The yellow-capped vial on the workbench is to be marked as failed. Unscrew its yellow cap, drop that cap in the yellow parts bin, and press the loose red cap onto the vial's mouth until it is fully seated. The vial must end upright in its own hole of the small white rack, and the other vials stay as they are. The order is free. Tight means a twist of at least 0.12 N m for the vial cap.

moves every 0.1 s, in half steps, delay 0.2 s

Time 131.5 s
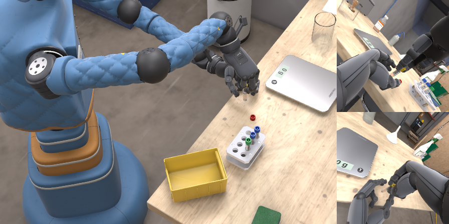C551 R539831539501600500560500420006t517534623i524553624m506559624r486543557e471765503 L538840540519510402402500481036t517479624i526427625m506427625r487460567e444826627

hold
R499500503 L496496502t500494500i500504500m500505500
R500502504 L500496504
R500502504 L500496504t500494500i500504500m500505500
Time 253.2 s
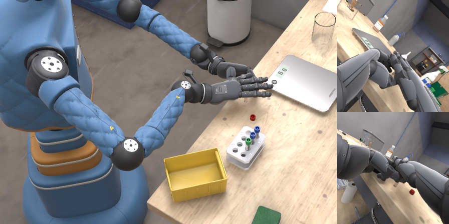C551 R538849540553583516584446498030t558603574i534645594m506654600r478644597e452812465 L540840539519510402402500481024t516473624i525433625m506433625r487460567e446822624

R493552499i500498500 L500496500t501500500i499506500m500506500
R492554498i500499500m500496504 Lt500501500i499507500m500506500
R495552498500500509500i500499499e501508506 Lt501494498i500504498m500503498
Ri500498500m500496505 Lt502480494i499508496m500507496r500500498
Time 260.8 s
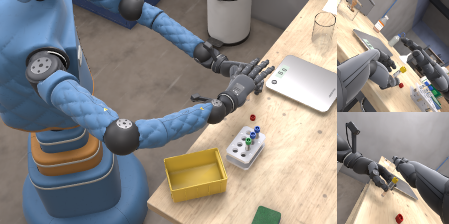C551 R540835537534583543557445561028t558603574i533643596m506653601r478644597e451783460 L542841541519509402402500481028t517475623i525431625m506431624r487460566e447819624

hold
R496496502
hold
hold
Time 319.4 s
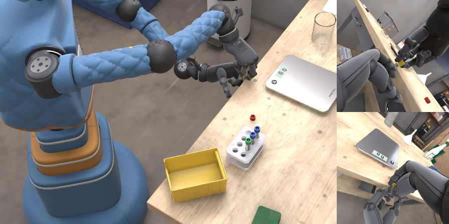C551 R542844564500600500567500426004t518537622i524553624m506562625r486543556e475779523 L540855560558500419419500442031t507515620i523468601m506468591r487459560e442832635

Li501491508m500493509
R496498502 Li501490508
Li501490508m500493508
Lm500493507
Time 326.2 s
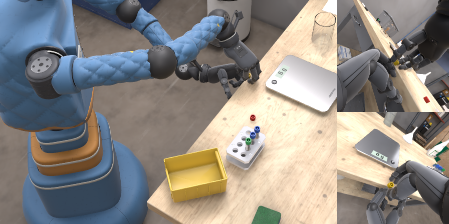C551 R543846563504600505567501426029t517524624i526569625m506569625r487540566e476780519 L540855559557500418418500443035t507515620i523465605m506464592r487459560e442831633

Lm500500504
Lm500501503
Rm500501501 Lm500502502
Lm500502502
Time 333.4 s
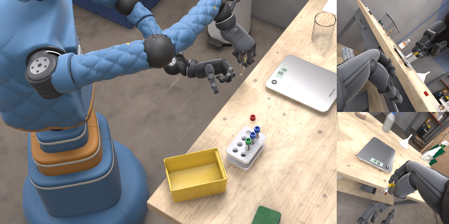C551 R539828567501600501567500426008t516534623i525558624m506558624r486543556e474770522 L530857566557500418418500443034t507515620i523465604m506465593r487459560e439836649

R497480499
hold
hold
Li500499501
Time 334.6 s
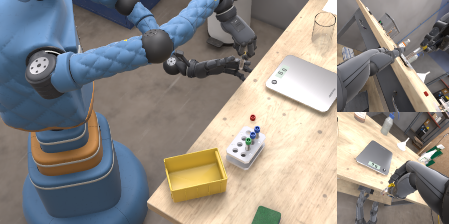C551 R539823566501600500567500426008t516534623i525558624m506558624r486543556e473768523 L530856566557500418418500443034t576412582i532364604m506360613r480376614e439836649

Lt498499500i497526511m500515508r501510506
Lt503503501i495546509m500542512r503530510
Lt505504503i496544500m500554504r504548505
Rt501514496m500493497 Lt501503503i498528493m500540495r504542495
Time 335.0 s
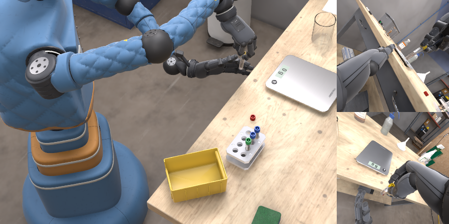C551 R539823566501600500567500426008t516534623i525558624m506558624r486543556e473768523 L530857566557500418418500443012t563400576i531380610m506364614r480369608e439836649

Lt502503502i499512495r502524493
Li500505497m500506497
Li500502499m500503498r500504498
Rt502512496i500494498m500494497 Li499508496m500510495r501510495
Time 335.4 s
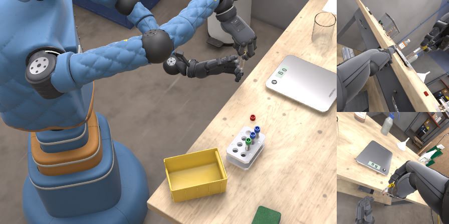C551 R539823566501600500567500426008t515534623i524558624m506558624r486543556e473768523 L530857566557500418418500443000t566404579i527418605m506413612r484418607e439836649

Li499513493m500515492r501515492
Li499512493m500514492r501513492
Li499511492m500512491r501511491
Li499510491m500511490r501510490
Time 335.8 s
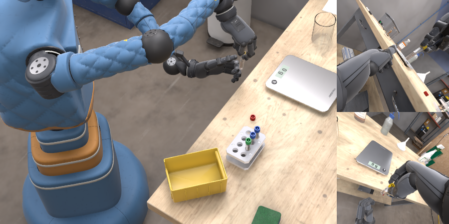C551 R539823566501600500567500426008t515533623i524558624m506558624r486543556e473768523 L530857566557500418418500443000t567405579i526429599m506426605r485431600e439836649

Li499508491m500510490r501509490
Li500507490m500508489r500507489
Li500506490m500507489r500506489
Li500506490m500507488r500506489
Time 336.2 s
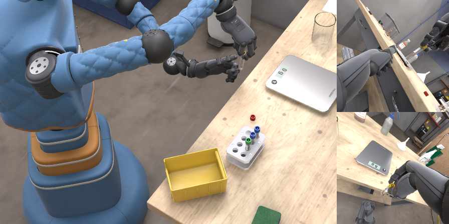C551 R539823566501600500567500426008t515533623i524558624m506558624r486543556e473768523 L530857566557500418418500443000t567405579i526441588m506440593r486444587e439836649

Li500506489m500507488r500506488
Li500505489m500506488r500506488
Li500500501m500500501r500500501
Lt499499500i500499500m500499500r500500501
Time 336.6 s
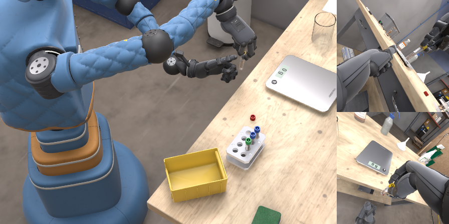C551 R539823566501600500567500426008t515533623i524558624m506558624r486543556e473768523 L530857566557500418418500443000t567405579i525449574m506449577r486452572e439836649

Lt497499500i500500499m500500499r500499500
Lt496498500i500500499m500500499r500500499
Li500500498m500500498r500500499
Lt496498499i500500498m500500498r500500498
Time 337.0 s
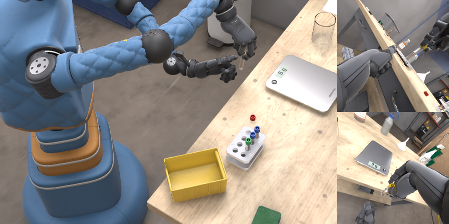C551 R539823566501600500567500426008t515533623i524558624m506558624r486543556e473768523 L530857566557500418418500443000t564403579i525449572m506450575r486453570e439836649

Lr500500498
Li500500497m500500497r500500498
Lt497499499m500500497r500500498
Li500500497m500500497r500500498
Lt506507503m500500498r500500498
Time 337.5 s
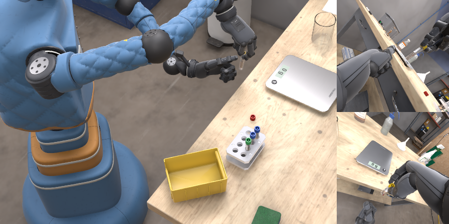C551 R539823566501600500567500426008t515533623i524558624m506558624r486543556e473768523 L530857566557500418418500443000t560402578i525449569m506450572r486453568e439836649

Lt505508504
Lt508511506m500500499
Lt520522510
Lt521526512
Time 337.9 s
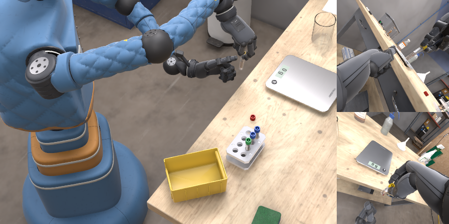C551 R539823566501600500567500426008t515533623i524558624m506558624r486543556e473768523 L530857566557500418418500443000t563408581i525449566m506450569r486452566e439836649

Lt517529512
Lt512532510
Lt506530509
Lt502528508
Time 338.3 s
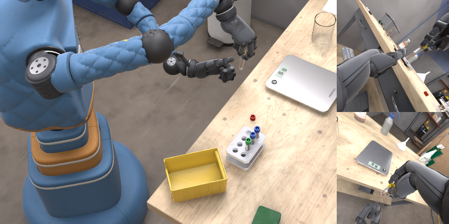C551 R539823566501600500567500426008t515533623i524558624m506558624r486543556e473768523 L530857566557500418418500443000t584434593i525449566m506450568r486452566e439836649

Lt498527506
Lt495525506
Lt492520506
Lt490518505
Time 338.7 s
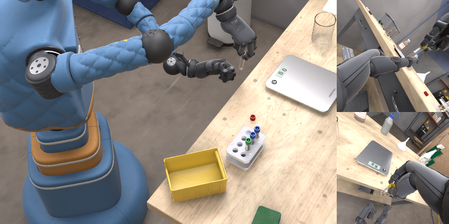C551 R539823566501600500567500426008t515533623i524558624m506558624r486543556e473768523 L530857566557500418418500443005t589471604i525449566m506450568r486452566e439836649

R495496503 Lt489519504
R486496512 Lt488522502
R476498522 Lt487518502
R468498529 Lt486511503
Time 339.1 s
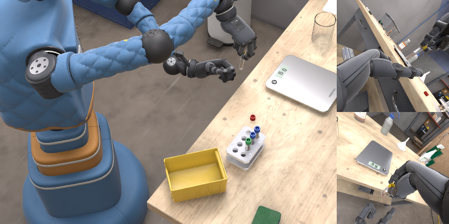C551 R539823567501600500567500426008t515533623i524558624m506558624r486543556e473768523 L530857566557500418418500443030t578496611i525449566m506450568r486452566e439836649

R463498532 Lt486505504
R463498532 Lt486502504
R464500531e497494524 Lt486501504
R464502531501500502500e497496524 Lt485501504
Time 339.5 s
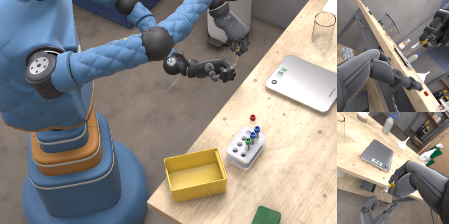C551 R532823573501600500567499426008t515533623i524558624m506558624r486543556e473767525 L530856566557500418418500443048t558514616i525449566m506450568r486452566e439836649

R470506528 Lt485500503
R478512519 Lt485500502
R485516510 Lt485499502
R493518504 Lt485499501
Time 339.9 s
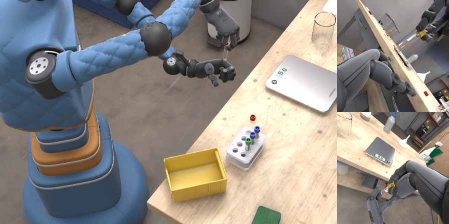C551 R526824579500600500567500426008t515533623i524558624m506558624r486543556e472767528 L530856566557500418418500443049t541514620i525449566m506450568r486452566e439836649

R496518500 Lt486499501
R497510499
hold
hold
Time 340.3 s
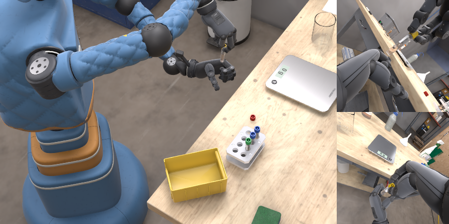C551 R525829581500600500567500426008t515533623i524558624m506558624r486543556e473769529 L530856566557500418418500443048t521514622i525449566m506450568r486452566e439836649

hold
R497498499
R500504500
R500508500
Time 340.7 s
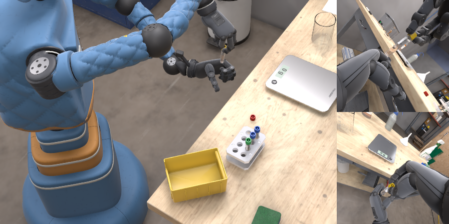C551 R525829581500600500567500426008t515533623i524558624m506558624r486543556e473769529 L530856566557500418418500443047t517513622i525449566m506450568r486452566e439836649

R498510501
R497508499
R497508499
R496508500
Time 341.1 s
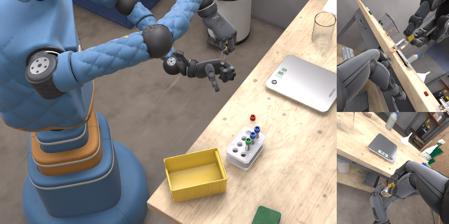C551 R525831581500600500567500426008t515533623i524558624m506558624r486543556e473770529 L530857566557500418418500443047t517513622i525449566m506450568r486452566e439836649

R496510500
R494508501
R494508501
R494508501
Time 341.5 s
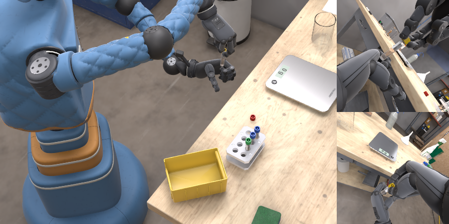C551 R525834581500600500567500426008t515533623i524558624m506558624r486543556e473772529 L530857566557500418418500443047t517513622i525449566m506450568r486452566e439836649

R495508503
R495508503
R496508500
R497508499
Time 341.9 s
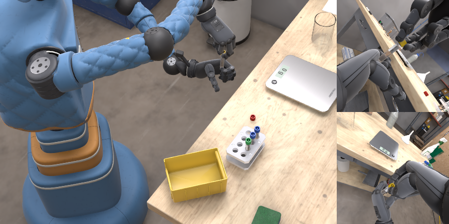C551 R524836581500600500567500426008t515533623i524558624m506558623r486543556e474773530 L530857566557500418418500443047t517513622i525449566m506450568r486452566e439836649

R497508499
R497508499i499493497m500494497
R497508499
R497510499
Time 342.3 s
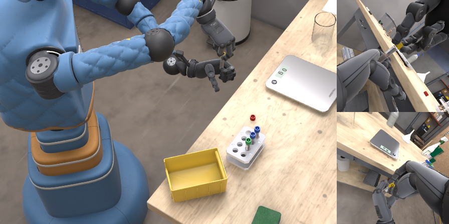C551 R524839581500600500567500426008t515533623i524558624m506558623r486543556e474774530 L530857566557500418418500443047t517513622i525449566m506450568r486452566e439836649

R498510501
R498508501
R497508499
R496510500
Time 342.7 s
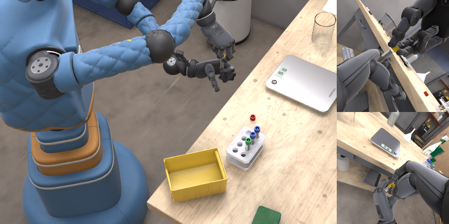C551 R524841581500600500567500426008t515533623i524557624m506557623r486543556e474776530 L530857566557500418418500443047t517513622i525449566m506450568r486452566e439836649

R497510499
R497508499
R497508499e499500512
R497508499e499504507
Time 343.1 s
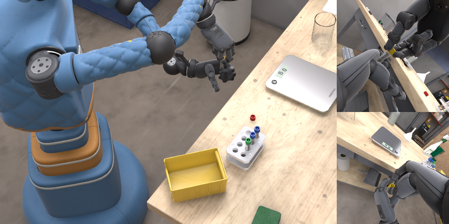C551 R524844581500600500567500426008t515533623i524557624m506557623r486543556e474777530 L530857566557500418418500443047t517513622i525449566m506450568r486452566e439836649

R498506501e501512506
Re501508506
hold
hold
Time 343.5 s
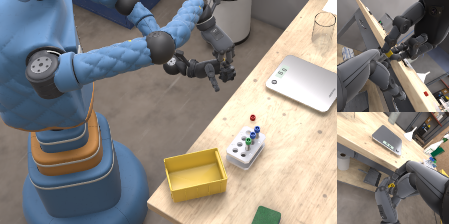C551 R524846581500600500567500426008t515533623i524557624m506557623r486543556e474778530 L530856566557500418418500443047t517513622i525449566m506450568r486452566e439836649

hold
R497494499t503516495i499493498m500493497
R497492499t504522493i499490497m500491496
R497490499m500490495
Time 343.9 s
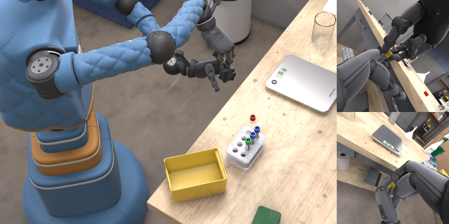C551 R524846581500600500567500426008t515533623i524557624m506557623r486543556e474778531 L530856566557500418418500443047t517513622i525449566m506450568r486452566e439836649

R498490501i499489495
R498492501i499488495
Rt503521492
R497496499i499489496
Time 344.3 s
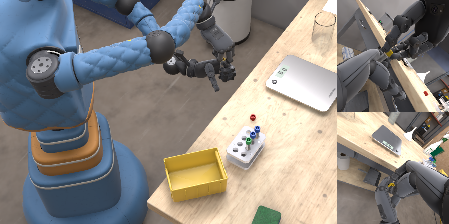C551 R524845581500600500567500426007t516534624i524558624m506558623r486543556e474777530 L530856566557500418418500443047t517513622i525449566m506450568r486452566e439836649

hold
hold
L498496501496500497500
L496494502493500495500e500500491
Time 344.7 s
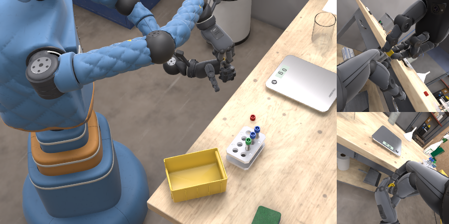C551 R524844581500600500567500426007t516534623i524558624m506558623r486543556e474777530 L530856566557500418418500443047t517513622i525449566m506450568r486452566e439836649

L494492501489500492500
L495490503489500492500
L496492505489500492500
L495492503489500492500
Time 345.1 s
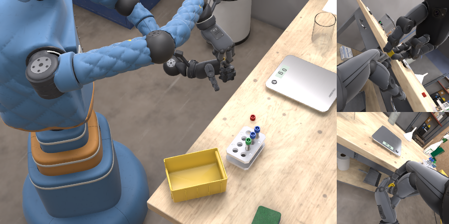C551 R524844581500600500567500426007t516534624i524558624m506558623r486543556e474777530 L529855566556493418418500443047t517513622i525450566m506450568r486452566e439837648

L495494503493500495500
L496496502
hold
Rt503525491i499487495m500488495
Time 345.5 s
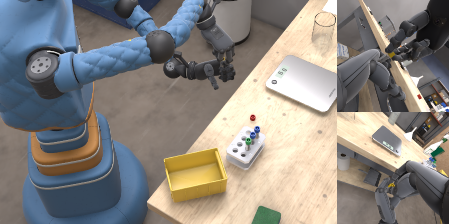C551 R524845581500600500567500426008t516534624i524557624m506557623r486543556e474777531 L529854567556486418417500444047t517513622i525450567m506450568r486452566e438838647

Rt503526490m500488494
Rt503528488i499486494m500487493 L495494503495500496500
L496492505490500494500
Rt504529488i499486494 L496492505489500492500
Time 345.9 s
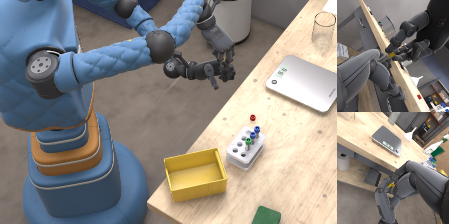C551 R524844581500600500567500426007t515534624i524557624m506557624r486543556e474777531 L529854567556486418418500443047t517513622i525450567m506450568r486452566e438838647

Rt505531487i499485494m500486493 L494492506488500491500
L494492506488500491500
Ri499486494 L494494506489500492500
hold
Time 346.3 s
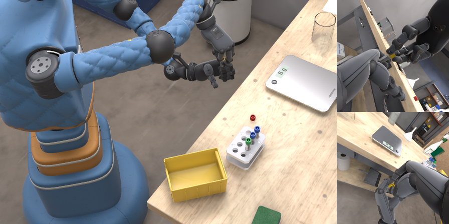C551 R524844581500600500567500426007t515533624i524556624m506557623r486543556e474777531 L528853567555477420417500444047t517513622i525450567m506450568r486452566e437839645

L496496505
hold
hold
Li500505499m500506499r500505499
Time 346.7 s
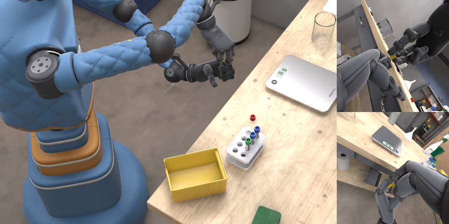C551 R524845581500600500567500426007t515533624i524556624m506557624r486543556e474777531 L528852568554472421417500444047t517513622i525450567m506450568r486452566e437839644

hold
Li500505499m500506498r500505499
Li500505498m500506498r500504497
Li500505498m500504497r500504497
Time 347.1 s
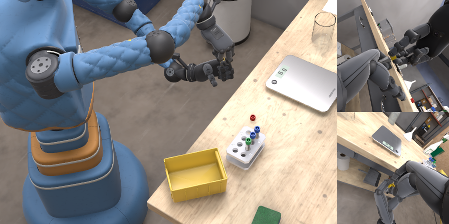C551 R524845581500600500567500426007t514534624i524556624m506557624r486543556e474777531 L528852568554472421418500443042t517513622i525454567m506455568r487456565e437839644

Rt507528489i499487495m500486493 Li500505498r500503496
Rt507529488i499487494m500486492 Li500503496m500500499r500502497
Rt507531487i499486494m500485492 Li500500495
Li500498497
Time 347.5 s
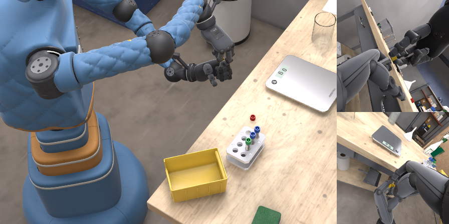C551 R524845581500600500567500426007t514534624i524556624m506558624r486543556e474777530 L528852568554472421417500444037t517513622i524460565m506460565r487461562e437839644

Li500497499
Li500495502
Li500496502
R498496501500498500500 Li500497503
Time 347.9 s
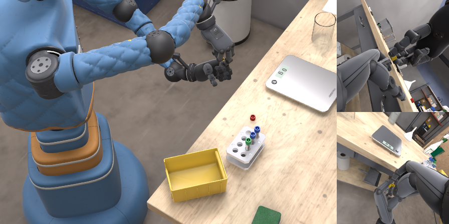C551 R524844581500600500567500426007t514534624i524556624m506557624r486543556e474777530 L528852568554472421417500444038t517513622i525458562m506460565r487462560e437839644

R498496501500484500500t506524490i499489495m500488493 L497496499497500499500i500500503
R497496499500468500500t506522492i499490496m500489494 L497496499499504498500i500502502
R496494500500450500500 L496498497500508500500i500504500
R496494500502436499500 L496498500500508500500i500505498
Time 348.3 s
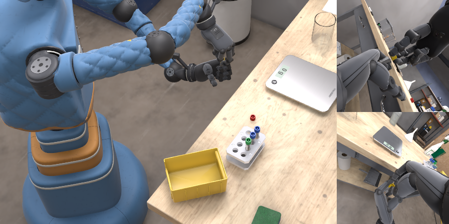C551 R524844581500600500573500432007t515534624i524557624m506558624r486543556e474776527 L528852568553470421417500444039t517513622i525456566m506460565r487462560e437839644

R496492500502426499500t504525490i499487494m500488494e500486434 L496496500499510498500i500504497
R497492499500420500500t504527488i499485493m500487493e497488431 L497496499498510496500i500502495
R497492499500418500500t504530487i499483493m500486492e495494432 L496496500498510496500i500499495
R496492500502418499500i499484493e493502433 L495496498499512498500i500498497
